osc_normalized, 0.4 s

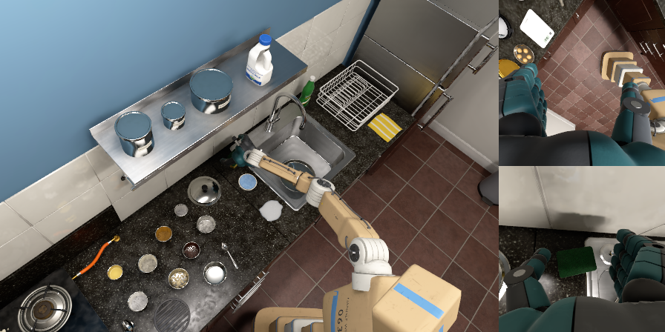R 454 -892 84, 32 -59 -74, -71 -67 22, 127, tips 0 -78 181, 43 75 184, 14 75 184, -14 75 184, -43 75 184. L 377 611 660, 0 0 -100, 0 -100 0, 156, tips 0 97 180, 43 -93 183, 14 -93 183, -14 -93 183, -43 -93 183. Camera 553 102 1616, -10 -51 -85, -99 -1 12

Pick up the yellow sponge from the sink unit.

[-0.002, -0.002, -0.164, 0.007, 0.001, -0.010, -0.63, 0.000, 0.000, 0.000, 0.000, 0.000, 0.000, 0.000, 0.000, 0.000, 0.000, 0.000, 0.000, 0.000, 0.000, 0.000, -0.005, 0.002, 0.002, 0.000, 0.000, 0.000, -1.00, 0.000, 0.000, 0.000, 0.000, 0.000, 0.000, 0.000, 0.000, 0.000, 0.000, 0.000, 0.000, 0.000, 0.000, 0.000]
